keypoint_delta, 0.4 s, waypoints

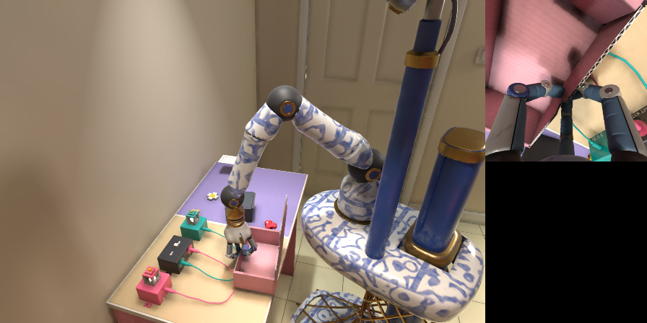R -42 841 776, 5 100 -2, -98 6 21, 2, tips 0 -11 132, 5 5 132, -7 5 131. Base. Camera 892, -2 51 86, 100 4 0

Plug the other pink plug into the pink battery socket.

R476484510496500501505500499t500507495i493495494m507495494 B500500500
